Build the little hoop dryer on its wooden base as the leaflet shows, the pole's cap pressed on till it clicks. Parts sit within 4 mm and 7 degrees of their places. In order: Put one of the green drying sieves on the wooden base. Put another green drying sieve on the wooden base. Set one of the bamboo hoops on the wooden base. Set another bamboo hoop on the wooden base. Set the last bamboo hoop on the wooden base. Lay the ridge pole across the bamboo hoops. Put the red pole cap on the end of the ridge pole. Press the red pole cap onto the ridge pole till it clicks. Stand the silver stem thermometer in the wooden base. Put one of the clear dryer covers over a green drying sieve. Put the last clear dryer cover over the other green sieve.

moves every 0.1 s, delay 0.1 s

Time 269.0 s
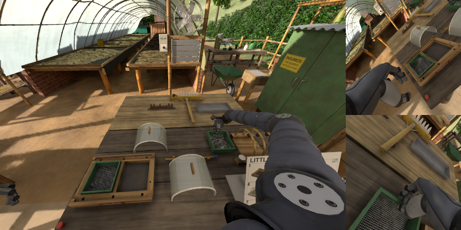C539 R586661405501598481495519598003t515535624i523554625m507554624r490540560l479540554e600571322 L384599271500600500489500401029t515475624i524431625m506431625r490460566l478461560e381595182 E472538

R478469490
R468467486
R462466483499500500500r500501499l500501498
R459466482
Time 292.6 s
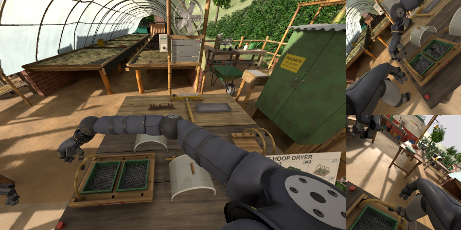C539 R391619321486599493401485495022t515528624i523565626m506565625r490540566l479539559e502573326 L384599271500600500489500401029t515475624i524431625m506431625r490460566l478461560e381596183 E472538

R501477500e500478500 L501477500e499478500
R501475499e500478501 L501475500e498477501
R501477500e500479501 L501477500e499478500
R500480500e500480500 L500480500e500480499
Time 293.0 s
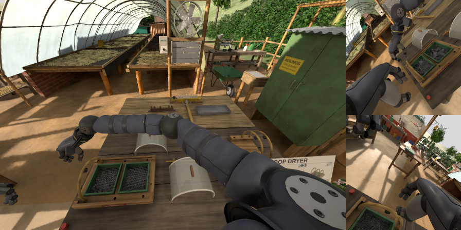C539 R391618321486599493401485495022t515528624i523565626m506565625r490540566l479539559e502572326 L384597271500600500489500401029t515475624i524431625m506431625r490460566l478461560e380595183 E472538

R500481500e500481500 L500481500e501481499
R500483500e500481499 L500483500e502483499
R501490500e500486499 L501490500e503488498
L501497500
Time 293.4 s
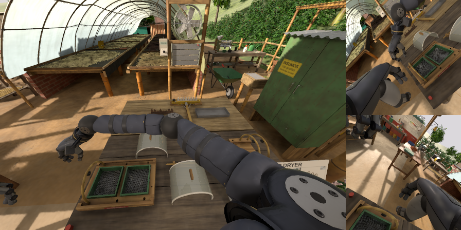C539 R391618321486599493401485495022t515528624i523565626m506565625r490540566l479539559e502573326 L384598271500600500489500401029t515475624i524431625m506431625r490460566l478461560e381595183 E472538

hold
hold
hold
hold
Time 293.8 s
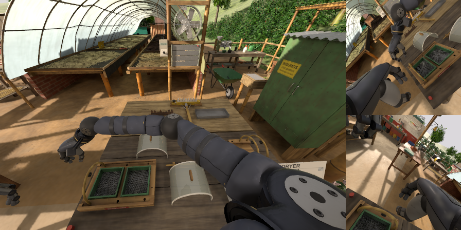C539 R392620321486599493401485495022t515528624i523565626m506565625r490540566l479539559e502573326 L384599271500600500489500401029t515475624i524431625m506431625r490460566l478461560e381596183 E472538

B500500495
B500500481
B500500465
R502500503 L502499502500501500500 B500500457
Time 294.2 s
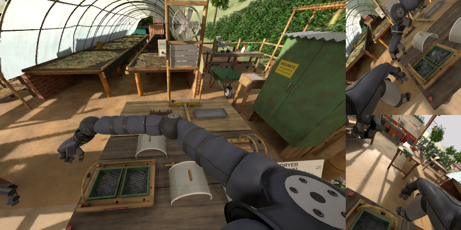C539 R392619321486599493401485495022t515528624i523565626m506565625r490540566l479539559e502573327 L384599271500600500489500401029t515475624i524431625m506431625r490460566l478461560e381596183 E472538

L502499503 B500500462
B500500479
R499499497
L498500495
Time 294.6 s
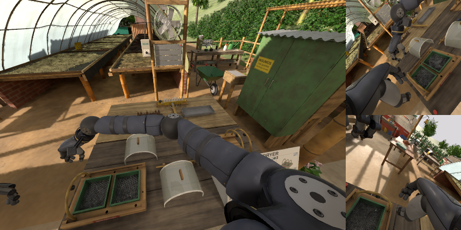C539 R392619321485599492401485495022t515528624i523565626m506565625r490540566l479539559e501573325 L384599271500600500488500401029t515475624i524431625m506431625r490460566l478461560e380596182 E472538

hold
hold
hold
hold
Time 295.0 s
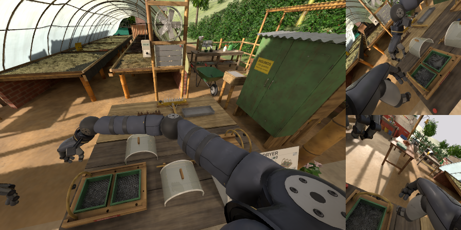C539 R392619321486599493401485495022t515528624i523565626m506565625r490540566l479539559e502573327 L385599271500600500488500401029t515475624i524431625m506431625r490460566l478461560e382596184 E472538

hold
hold
hold
R510501504500504500500
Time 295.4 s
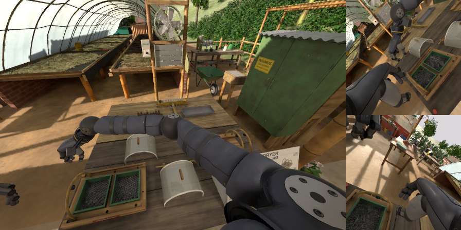C539 R392619321486599493401485495022t515528624i523565626m506565625r490540566l479539559e502573326 L384599271500600500488500401029t515475624i524431625m506431625r490460566l478461560e381596183 E472538

R522502510500508500500
R534502517500513499500
R541503519499516499500
R545503520499518499500
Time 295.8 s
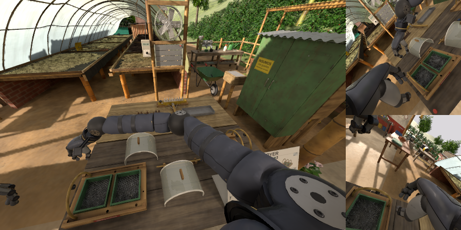C539 R400620325486599495401486507022t515528624i523565626m506565625r490540566l479539559e511573331 L384599271500600500488500401029t515475624i524431625m506431625r490460566l478461560e381596183 E472538

R545504520499518499500e543498516
R545504521499518498500e541500512
R545504521499518498500e540502509
R546504521500519499500
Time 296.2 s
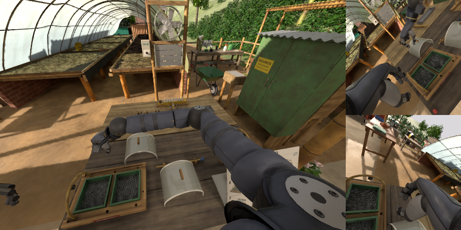C539 R420622334485599498407487533022t515528624i523565626m506565625r490540566l479539559e529573339 L384599271500600500488500401029t515475624i524431625m506431625r490460566l478461560e381596183 E472538

R546504521500519499500
R546504521499518498500
R545504521499518498500
R545504521500518498500e533499499
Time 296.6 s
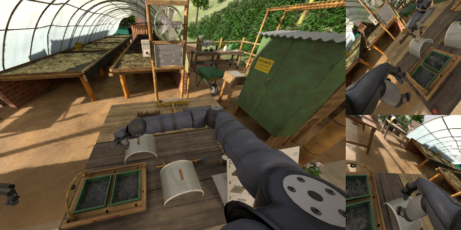C539 R440623344487599501419489558022t515528624i523565626m506565625r490540566l479539559e546575340 L384599271500600500488500401029t515475624i524431625m506431625r490460566l478461560e381596183 E472538

R545504521500519498500e533498498
R545504522500519499500e532497497
R545504522499518499500t500499500i500501500m500501500e531499495
R545504522499518498500e530499494
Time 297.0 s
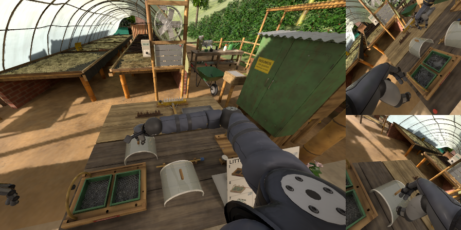C539 R460625353489599504439490579022t515528624i523565626m506565625r490540566l479539559e561574339 L384599271500600500488500401029t515475624i524431625m506431625r490460566l478461560e381596183 E472538

R546504521500518498500e528498493
R545504520500518499500e528498492
R545503520499518499500e528498491
R546504518499519498500e525497491
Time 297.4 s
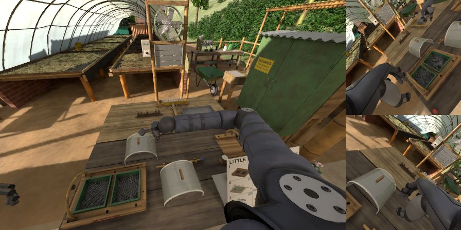C539 R480627363492599506463491592024t515527624i523566626m506566625r490540566l479539559e575574336 L384599271500600500488500401029t515475624i524431625m506431625r490460566l478461560e381596183 E472538

R547504517500519498500e525497490
R547504516500518499500e525496489
R548504514499518500500e525494488
R548504512499518500500e523493488
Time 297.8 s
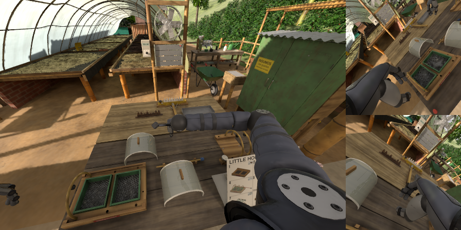C539 R501628370495600507490492599024t515527624i523566626m506566625r490540566l479539559e586573331 L384599271500600500488500401029t515475624i524431625m506431625r490460566l478461560e381596183 E472538

R548504511499518499500
R549503509499519499500
R549503509499519500500
R550504508499518500500
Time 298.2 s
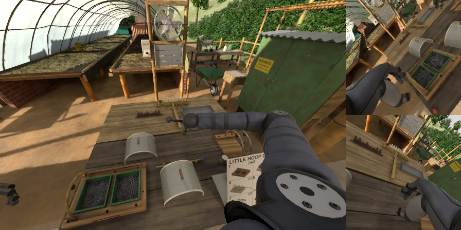C539 R522630375497600507518494598024t515527624i523566626m506566625r490540566l479539559e596570325 L384599271500600500488500401029t515475624i524431625m506431625r490460566l478461560e381596183 E472538

R550504507499518500500
R550504507499518500500
R550504508499519500500
R550504508499519500500
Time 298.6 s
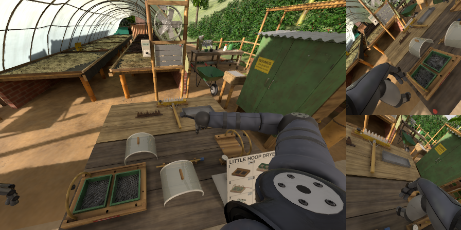C539 R544632378498600506544496590024t515527624i523566626m506566625r490540566l479539559e605567318 L384599271500600500488500401029t515475624i524431625m506431625r490460566l478461560e381596183 E472538

R549503508499518500500
R549504507499518500500
R550504507498518499500
R550503508499518499500
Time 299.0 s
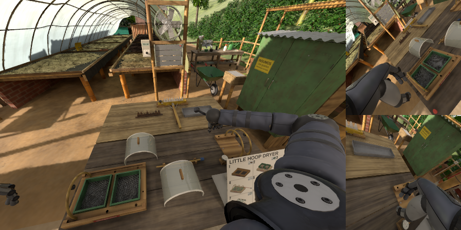C539 R566634382499600504567497574024t515527624i523566626m506566625r490540566l479539559e611564313 L384599271500600500488500401029t515475624i524431625m506431625r490460566l478461560e381596183 E472538

R550504508499519500500
R550504507499519500500
R549503507499518500500
R550503508499518500500
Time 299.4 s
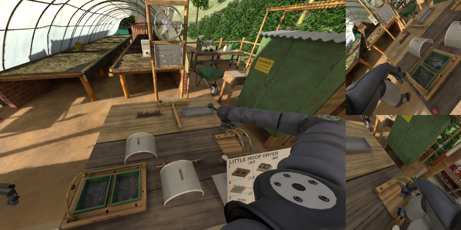C539 R588635385500600502585499552024t515527624i523566626m506566625r490540566l479539559e614562310 L384599271500600500488500401029t515475624i524431625m506431625r490460566l478461560e381596183 E472538

R550504508499518500500
R547504507499518500500
R542505506499516500500e496501506
R527509504500510499500
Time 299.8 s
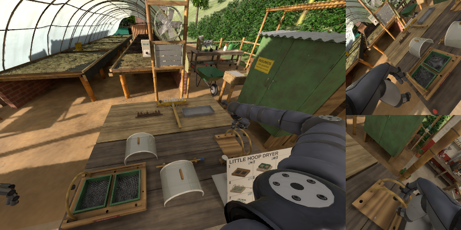C539 R610637388500600500596500527024t515527624i523566626m506566625r490540566l479539559e614562310 L384599271500600500488500401029t515475624i524431625m506431625r490460566l478461560e381596183 E472538

R511513502500504499500
R503510500
R501503500
hold
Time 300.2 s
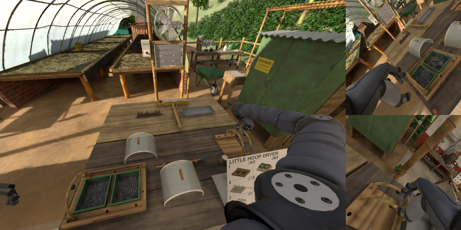C539 R617641389500600500598500517024t515527624i523566626m506566625r490540566l479539559e612563312 L384599271500600500488500401029t515475624i524431625m506431625r490460566l478461560e381596183 E472538

hold
R499508500
R499516499
R499519499
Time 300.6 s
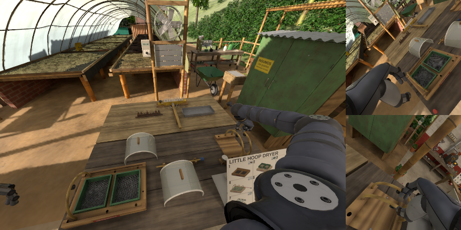C539 R617644389501600500598499518024t515527624i523566626m506566625r490540566l479539559e611564312 L384599271500600500488500401029t515475624i524431625m506431625r490460566l478461560e381596183 E472538

R500519500
R500517500
R500513499t500504500i500495500m500497500
R500507500t500505500i500494500m500496500
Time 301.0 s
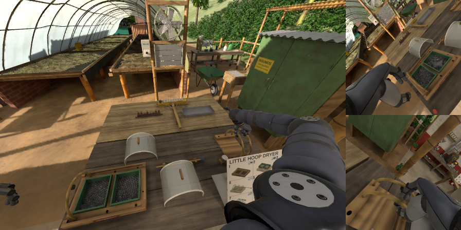C539 R617652389501600500598499518024t515527624i523566626m506566625r490540566l479539559e609567314 L384599271500600500488500401029t515475624i524431625m506431625r490460566l478461560e381596183 E472538

Ri500494500m500496500
Rt500504500i500494499m500496500
Rt500504500i500494499m500496500
Rt500504500i500495500m500496500
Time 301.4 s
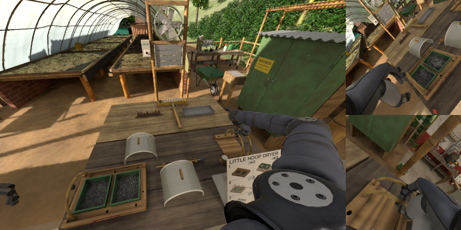C539 R617653389501600500598499518011t515533624i523558625m506561625r490540566l479539559e609568314 L384599271500600500488500401029t515475624i524431625m506431625r490460566l478461560e381596183 E472538

Rt500499500i500501500m500496500
Rm500496500
Rm500495500
Rt500503500i500499500m501500500
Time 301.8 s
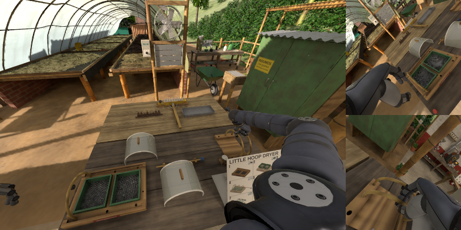C539 R617653389501600500598499518010t515532625i524558625m506556625r490540566l479539559e609568314 L384599271500600500488500401029t515475624i524431625m506431625r490460566l478461560e381596183 E472538

Rt501509498i500496499m500499499r500500499l500500499
R500498500t501515495i499494498m500497497r500500497l501500497
R500489499t501515495i499493498m499493497
R500478499t501513496m499493497r500500497l501501497
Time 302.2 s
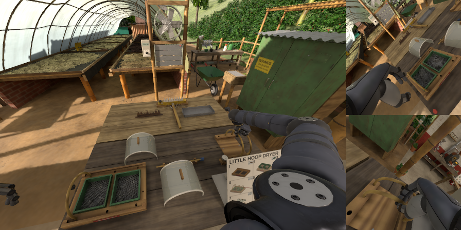C539 R617652389501600500598499518006t515535624i524557625m507557625r490540564l479539558e609568314 L384599271500600500488500401029t515475624i524431625m506431625r490460566l478461560e381596183 E472538

R499470499500499500500r500500497
R496466498500497500500r500500497l500500498
R490461496500492500500r500500497l500500498
R484457494500487500500
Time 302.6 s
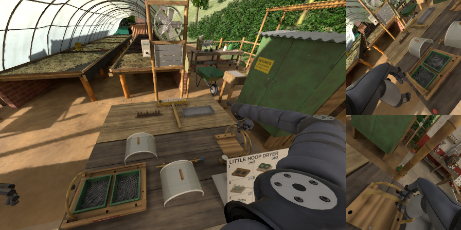C539 R616639388501600500598499521006t515535624i524556625m506556625r490540561l479540555e612563311 L384599271500600500488500401029t515475624i524431625m506431625r490460566l478461560e381596183 E472538

R480454493500484500500r500501497l500501498
R478452491500482500500
R476453490500482500500
R473457490500481500500i498493497r499501499l500501498
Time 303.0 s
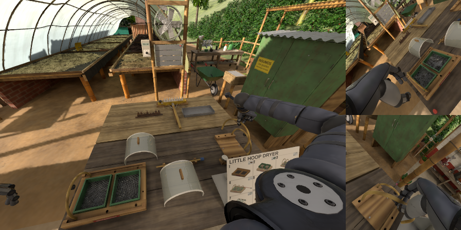C539 R607618385501600501589499545006t515535624i524556625m506556625r490541558l479541552e619556303 L384599271500600500488500401029t515475624i524431625m506431625r490460566l478461560e381596183 E472538

R470463489500481500500
R467468488500481500500
R463474486500481500500r500501499
R459481485500481501500
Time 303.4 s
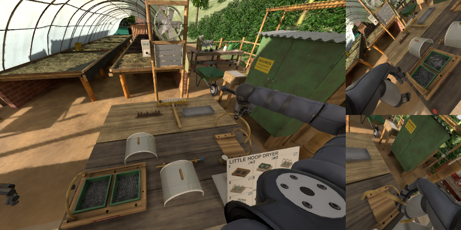C539 R593602380502600502573498568006t515535624i523556625m506556625r490542557l478542551e622552297 L384599271500600500488500401029t515475624i524431625m506431625r490460566l478461560e381596183 E472538

R456488483499482501500
R453493482499482500500
R450497482500481500500
R449499481500481501500
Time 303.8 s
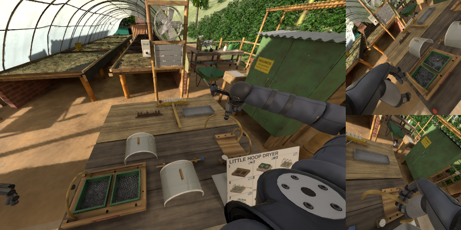C539 R573597372501600502551498586006t515535624i523556625m506556625r490542556l478542551e622552297 L384599271500600500488500401029t515475624i524431625m506431625r490460566l478461560e381596183 E472538

R448500480500481501500
R448500480500481500500
R449500480500481500500
R449500481500482501500e485508524
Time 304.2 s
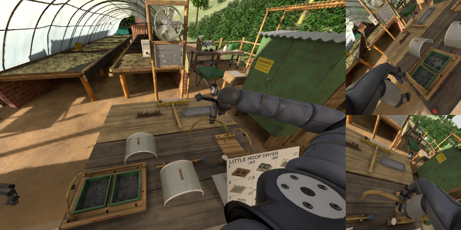C539 R550597364501600502524498597006t515535624i523556625m506556625r490542556l478542551e618555303 L384599271500600500488500401029t515475624i524431625m506431625r490460566l478461560e381596183 E472538

R448500481500482501500e482506526
R448500481500481500500
R449500480500481500500
R448500480500481501500
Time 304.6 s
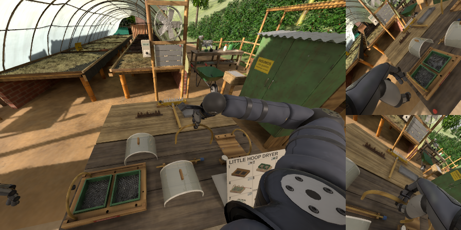C539 R528598355500600503496497600006t515535624i523556625m506556625r490542556l478542551e610559314 L384599271500600500488500401029t515475624i524431625m506431625r490460566l478461560e381596183 E472538

R448500480500481501500e468508528
R449500481500481500500e466506527
R449500481500481500500e461506526
R448500480500482501500
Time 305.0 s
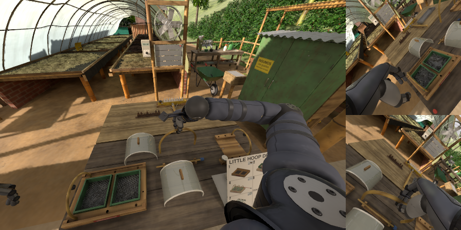C539 R505598347499600503467497595006t515535624i523556625m506556625r490542556l478542551e596563327 L384599271500600500488500401029t515475624i524431625m506431625r490460566l478461560e381596183 E472538

R448500480500481501500
R449499481500481501500
R449500480500481500500
R449500480500481500500e455502513
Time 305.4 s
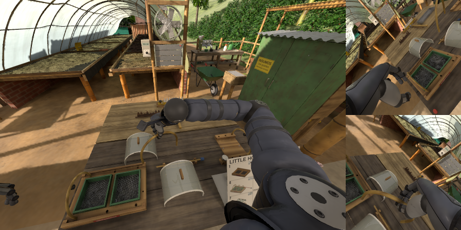C539 R482597338498600502442497582006t515535624i523556625m506556625r490542556l478542551e577565336 L384598271500600500488500401029t515475624i524431625m506431625r490460566l478461560e381596183 E472538

R449500480500482501500e457500510
R449500481500482501500
R449500481500481501500
R449500481500481501500
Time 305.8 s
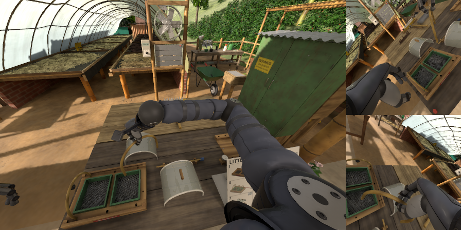C539 R459598330498600501422497562006t515535624i523556625m506556625r490542556l478542551e557566341 L384599271500600500488500401029t515475624i524431625m506431625r490460566l478461560e381596183 E472538

R451504481501481501500
R454509482501481501500
R458515484500482501500e467505495
R462522486500482501500
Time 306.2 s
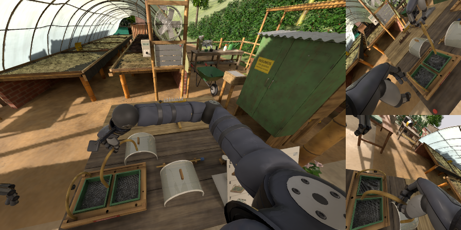C539 R438600322497600501407497537006t515535624i523556625m506556625r490542556l478542551e539568341 L384599271500600500488500401029t515475624i524431625m506431625r490460566l478461560e381596183 E472538

R467530488500481501500
R471537489500481501500
R474543491500482501500
R477548492500482501500
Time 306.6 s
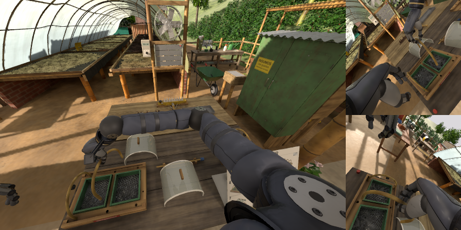C539 R423614316496600501400496509006t515535624i523556625m506556625r490542556l478542551e527574338 L384599271500600500488500401029t515475624i524431625m506431625r490460566l478461560e381596183 E472538

R479548493500482501500
R482545494500484501500t500513496r500501500
R488537496500490501500
R496527499500495500500
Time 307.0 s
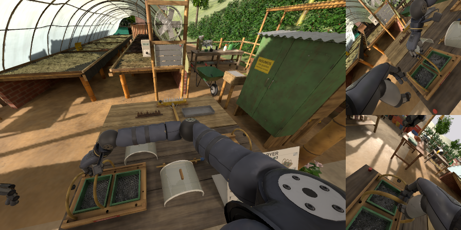C539 R415634313496600499401496484006t515535624i523556625m506556625r490543556l478542551e519583332 L384599271500600500488500401029t515475624i524431625m506431625r490460566l478461560e381596183 E472538

R500513500
hold
R501500500
hold
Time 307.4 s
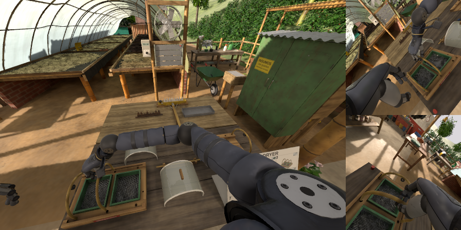C539 R414639312496600499402496482006t514535624i523556625m506556625r490543556l478542551e518587330 L384599271500600500488500401029t515475624i524431625m506431625r490460566l478461560e381596183 E472538

hold
hold
R500508501500501501500e501501500
R501515501
R501514501
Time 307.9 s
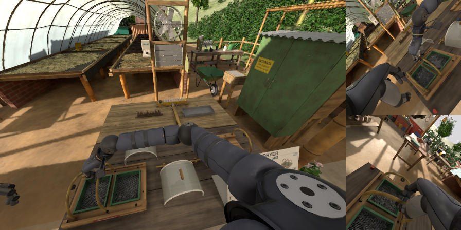C539 R414640312495600499402495482006t514535624i523556625m506556625r490543556l478542551e518587330 L384599271500600500488500401029t515475624i524431625m506431625r490460566l478461560e381596183 E472538

R500511500
R500511500
R500513500
R500515500
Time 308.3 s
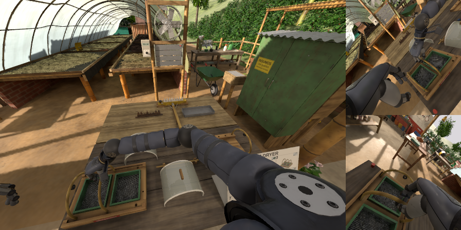C539 R414646313495600499402495483006t514535624i523556625m506556625r490543556l478542551e518590329 L384599271500600500488500401029t515475624i524431625m506431625r490460566l478461560e381596183 E472538

R501515500
R501509500
hold
hold
